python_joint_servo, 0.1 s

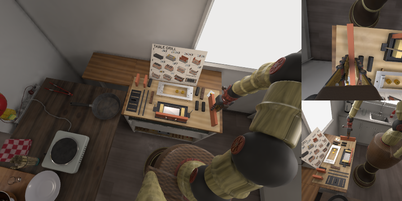R joints 11 25 40 94 0 20 152, 529 -95 114, 0 0 -100, -29 96 0, 18. Torso joints 420. Base. Camera 36 210 1048, 38 15 -91, 36 -93 0
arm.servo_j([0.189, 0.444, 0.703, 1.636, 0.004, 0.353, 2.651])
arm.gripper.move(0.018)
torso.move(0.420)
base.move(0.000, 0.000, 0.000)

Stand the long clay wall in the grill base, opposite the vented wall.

arm.servo_j([0.109, 0.389, 0.703, 1.682, 0.006, 0.364, 2.526])
arm.gripper.move(0.000)
